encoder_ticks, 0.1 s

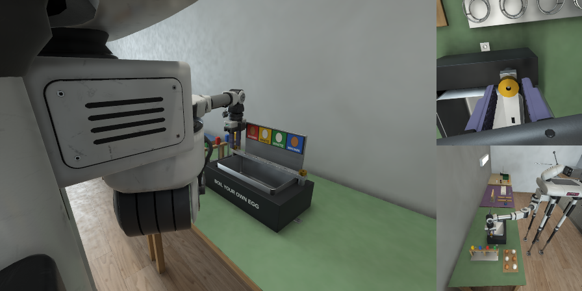R joints -59 99 96 48 80 91 -85, 798 396 952, 0 0 -100, 99 11 0, 36. Torso joints 629. Base. Camera 137 -251 1275, 61 72 -33, 76 -65 -1
1376,3171,3142,2591,2955,3089,1086,36,629,0,0,2048

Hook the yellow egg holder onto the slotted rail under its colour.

1351,3196,3130,2620,2942,3108,1077,36,629,0,0,2048
